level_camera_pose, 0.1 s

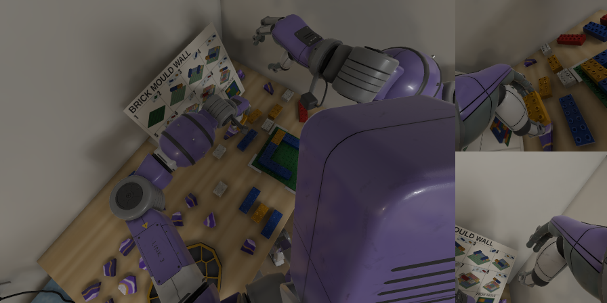R 80 371 381, -33 82 47, -48 -57 67, 48, tips 15 15 124, 24 78 125, 6 78 125, -10 40 66. L 27 676 378, 0 100 0, -49 0 -87, 57, tips 15 -10 125, 24 -83 125, 7 -83 125, -10 -43 56. Base. Camera 769, -2 94 35, 100 2 0
R520593345467582547452443567048t500500500i500500500m500500500r500500500 L507669345500600500451500413057t500500500i500500500m500500500r500500500 B500500500

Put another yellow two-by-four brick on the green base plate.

Ri500499500 L507669344500600500451500413042t503461491i498519497m499521495r500501501 B481491489
